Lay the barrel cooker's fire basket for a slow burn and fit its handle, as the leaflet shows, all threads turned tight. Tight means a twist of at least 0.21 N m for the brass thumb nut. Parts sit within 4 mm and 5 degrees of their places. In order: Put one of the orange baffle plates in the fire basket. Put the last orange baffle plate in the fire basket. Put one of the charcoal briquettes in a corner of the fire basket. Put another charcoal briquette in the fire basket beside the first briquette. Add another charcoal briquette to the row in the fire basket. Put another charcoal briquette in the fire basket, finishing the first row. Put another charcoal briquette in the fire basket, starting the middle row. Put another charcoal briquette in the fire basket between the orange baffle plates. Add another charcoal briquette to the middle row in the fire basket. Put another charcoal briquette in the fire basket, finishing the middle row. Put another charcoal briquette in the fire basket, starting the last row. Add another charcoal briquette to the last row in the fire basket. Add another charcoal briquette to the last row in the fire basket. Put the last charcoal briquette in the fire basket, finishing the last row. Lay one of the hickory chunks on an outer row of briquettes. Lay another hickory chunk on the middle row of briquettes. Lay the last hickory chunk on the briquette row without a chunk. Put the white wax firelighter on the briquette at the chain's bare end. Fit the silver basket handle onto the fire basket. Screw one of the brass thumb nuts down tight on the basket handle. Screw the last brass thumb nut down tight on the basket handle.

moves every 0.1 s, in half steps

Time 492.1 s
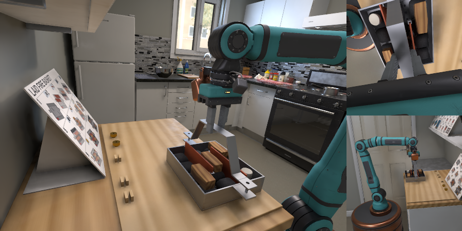C518 R532552373500600500409500458027

hold
hold
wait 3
R503498499499500502500
R503500499
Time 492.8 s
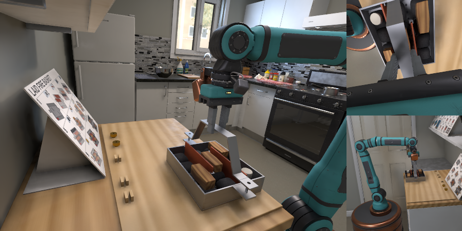C518 R532552373500600500409500458027

R503506499
R502512501499500502500
R502520501
R502524501
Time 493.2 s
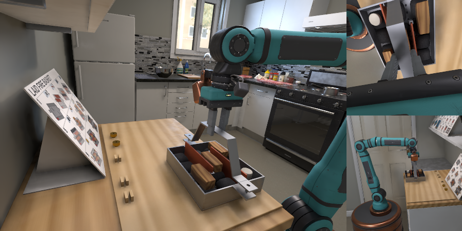C518 R532554373499600499409499458027

R502522501
R502516501
R502508501
hold
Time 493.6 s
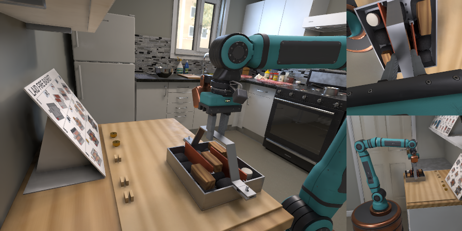C518 R532558373499600500409499458027

hold
hold
R500498500500500500516
hold
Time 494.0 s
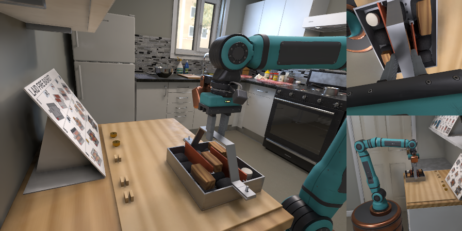C518 R532558373499600500409499458040

hold
R502500501
hold
hold
hold
